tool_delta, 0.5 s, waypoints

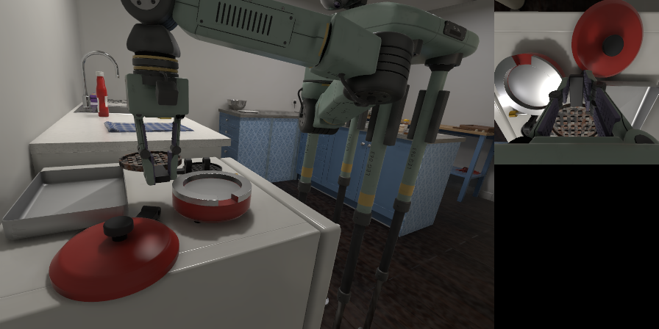R -135 135 384, 1 100 0, -88 1 -48, 24. Base. Camera 1094, 2 29 96, 100 -8 0

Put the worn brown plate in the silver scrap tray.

R418630530499499501477 B500500500
